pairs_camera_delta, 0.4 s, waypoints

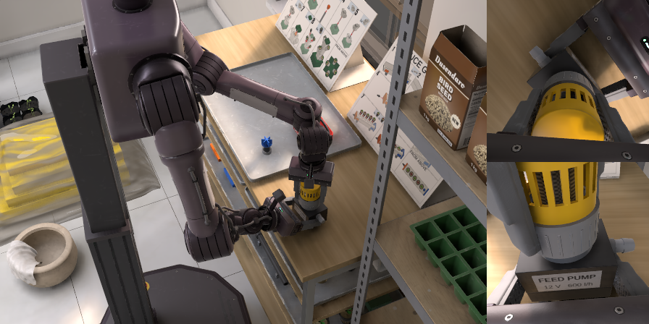R 177 135 1825, 81 -8 58, 50 62 -61, 80. L 178 89 1781, 3 68 73, -97 -16 19, 57. Base. Camera 1454, -3 -69 -73

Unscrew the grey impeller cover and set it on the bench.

R: position x=+0 y=-1 z=-1 rotation rx=+0.1 ry=+0.1 rz=-0.1 grip=-13 | L: position x=+0 y=-14 z=-12 rotation rx=-0.1 ry=+3.0 rz=+3.2 grip=-11
